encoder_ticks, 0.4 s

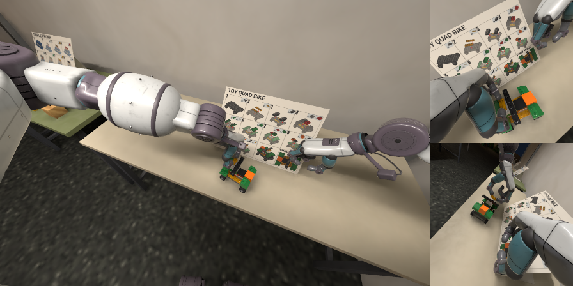R joints 136 83 -124 127 97 -41 -27, 530 -293 128, 1 0 -100, 46 89 0, 11, tips 24 36 133, 26 80 135, 8 55 93. L joints 120 38 -108 129 55 -59 78, 537 -31 111, -23 -7 -97, -88 45 17, 13, tips 24 -34 134, 26 -79 136, 9 -55 79. Torso joints 419. Base. Head 6 51. Camera 219 8 605, 63 7 -77, 11 -99 0
3593,2989,640,3496,3157,1586,1743,11,24,36,133,26,80,135,8,55,93,3413,2485,818,3516,2675,1378,2935,13,24,-34,134,26,-79,136,9,-55,79,419,0,0,2048,2119,2625

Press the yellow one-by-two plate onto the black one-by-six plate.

3593,2989,640,3497,3157,1586,1742,11,24,35,134,26,80,135,8,55,93,3409,2478,815,3516,2664,1369,2941,0,25,-49,128,28,-65,129,9,-56,80,419,0,0,2048,2119,2625
